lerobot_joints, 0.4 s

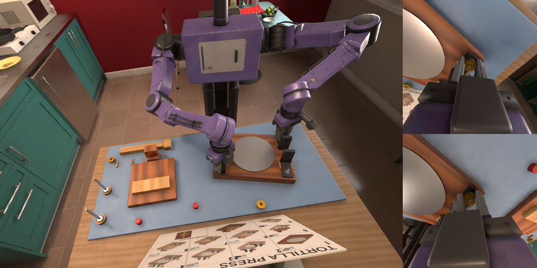R joints 66 9 122 73 6 136 136, 563 -30 70, 0 0 -100, 70 -72 0, 27. L joints 121 57 52 121 -57 -86 -72, 430 226 70, 1 1 -100, -43 90 0, 27. Torso joints 765. Base. Camera 950 -42 709, -65 -8 -76, -1 100 -9
{"right_j1.pos": 65.8, "right_j2.pos": 9.2, "right_j3.pos": 122.4, "right_j4.pos": 72.6, "right_j5.pos": 5.9, "right_j6.pos": 136.4, "right_j7.pos": 135.8, "right_grip.pos": 29, "left_j1.pos": 120.6, "left_j2.pos": 57.4, "left_j3.pos": 52.5, "left_j4.pos": 121.2, "left_j5.pos": -57.0, "left_j6.pos": -86.5, "left_j7.pos": -72.2, "left_grip.pos": 29, "t1.pos": 764.8, "forward.pos": 0.0, "left.pos": 0.0, "turn_left.pos": 0.0}

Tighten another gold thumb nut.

{"right_j1.pos": 65.7, "right_j2.pos": 9.1, "right_j3.pos": 122.6, "right_j4.pos": 72.5, "right_j5.pos": 5.5, "right_j6.pos": 136.6, "right_j7.pos": 136.8, "right_grip.pos": 40, "left_j1.pos": 120.5, "left_j2.pos": 57.5, "left_j3.pos": 52.6, "left_j4.pos": 121.2, "left_j5.pos": -57.0, "left_j6.pos": -86.5, "left_j7.pos": -73.4, "left_grip.pos": 40, "t1.pos": 764.8, "forward.pos": 0.0, "left.pos": 0.0, "turn_left.pos": 0.0}
